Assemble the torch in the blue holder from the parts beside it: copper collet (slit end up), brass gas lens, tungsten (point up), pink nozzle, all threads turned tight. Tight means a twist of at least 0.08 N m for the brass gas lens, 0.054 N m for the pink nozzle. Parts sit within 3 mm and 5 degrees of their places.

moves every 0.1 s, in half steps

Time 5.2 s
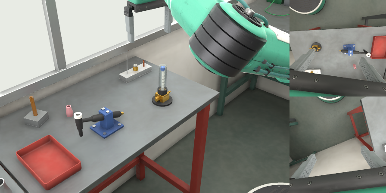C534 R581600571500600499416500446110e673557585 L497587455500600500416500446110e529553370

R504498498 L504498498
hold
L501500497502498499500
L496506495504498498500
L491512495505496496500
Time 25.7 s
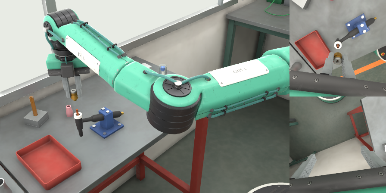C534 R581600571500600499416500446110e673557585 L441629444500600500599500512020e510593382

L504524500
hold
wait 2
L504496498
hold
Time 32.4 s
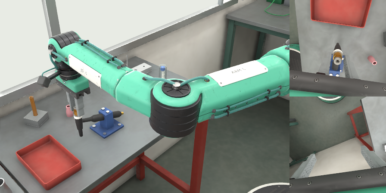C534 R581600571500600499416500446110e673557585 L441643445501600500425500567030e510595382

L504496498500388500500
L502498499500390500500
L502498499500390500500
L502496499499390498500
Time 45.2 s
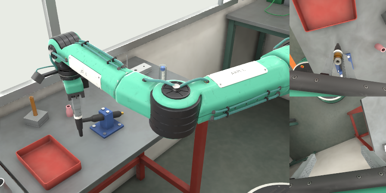C534 R581600570500600499416500446110e673557585 L441644445501600500475500597020e510596382

L502496499501612502500
L502496499503610501500
L502496499503602501500
L502498499501564502500
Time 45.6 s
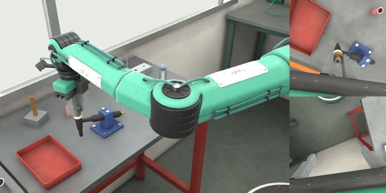C534 R581600571500600499416500446110e673557585 L441644445501600500549499587020e510595382

L502496499500522500500
hold
hold
L502496499501486502510
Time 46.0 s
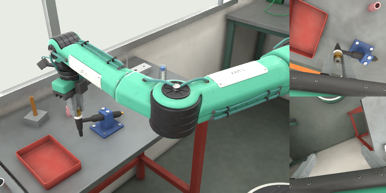C534 R581600571500600499416500446110e673557585 L441644445501600500552499586020e510596382

L502496499501468502509
L502498499500434500500
L504498500500404500500
L504498500500392500500
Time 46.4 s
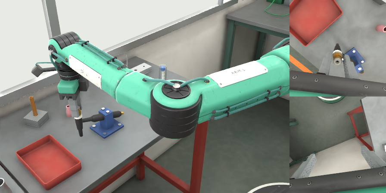C534 R581600571500600499416500446110e673557585 L441644445501600501498500600029e510595381

L504496498500392500500
L504496498499390498500
L504498498499388498500
L502498499500390500500
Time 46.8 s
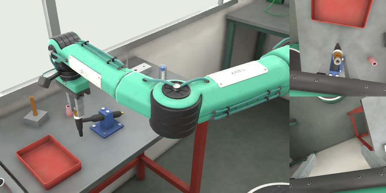C534 R581600571500600499416500446110e673557585 L441644445501600500425500566029e510595382

L502496499500390500500
L504496498500390500500
L504498498500392500500
L504498498499390498500
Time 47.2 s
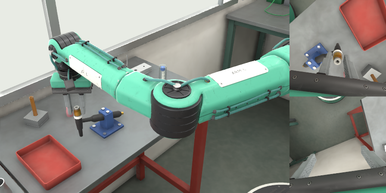C534 R581600570500600499416500446110e673557585 L441644445500600501400500499029e510595381

L503498501499390498500
L503498501500390500500
L504496498500390500500
L504496498500390500500
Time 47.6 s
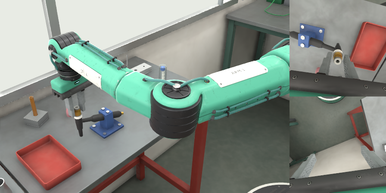C534 R581600571500600499416500446110e673557585 L441644445501600501442501419029e510595381

L504498498500390500500
L504498498499390498500
L502496499499390498500
L503496501500390500500
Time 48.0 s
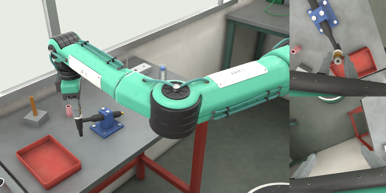C534 R581600571500600499416500446110e673557585 L441644445501600500521500402029e510596382

L504498498500390500500
L504498498500390500500
L504496498500392500500
L504496498500392500500
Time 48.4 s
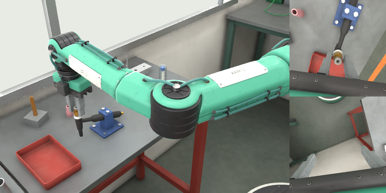C534 R581600570500600499416500446110e673557585 L441644445501600500587499450029e510595382

L502498499500398500500
L502498499500436500500
hold
hold
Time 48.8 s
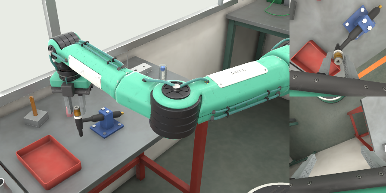C534 R581600571500600499416500446110e673557585 L441644445501600500599499487029e510596382

hold
hold
L504496500
hold
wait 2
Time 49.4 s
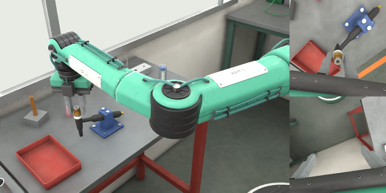C534 R581600570500600499416500446110e673557585 L441644445501600500599499487029e510595382

L504498500500512500485
L504498500500530500500
L504498498501564502500
L504498498501594502500
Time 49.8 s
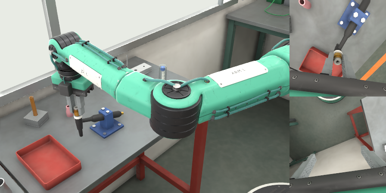C534 R581600571500600499416500446110e673557585 L441644445501600501588500453020e510595381

L502498499500608500500
L502498499500610500493
L502498499501608502504
L502498499501610502500
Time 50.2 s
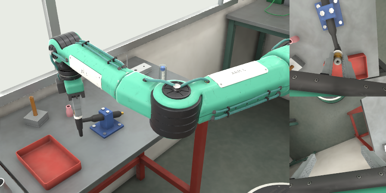C534 R581600570500600499416500446110e673557585 L441644445501600500525500403020e510595382

L502498499501612502500
L502498499501610502500
L503498501501610502500
L503498501500610500500
